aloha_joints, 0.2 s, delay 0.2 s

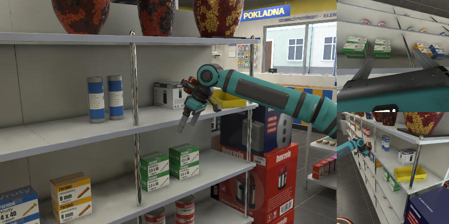R joints 22 -10 83 0 81 0, 576 -206 1232, 41 -16 -90, 37 93 1, 110. Camera 517 920 1510, 11 -97 -19, -99 -11 -2
[0.384, -0.173, 1.450, 0.008, 1.405, -0.003, 1.00]

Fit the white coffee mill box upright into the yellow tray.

[0.578, -0.154, 1.372, 0.029, 1.277, -0.043, 1.00]
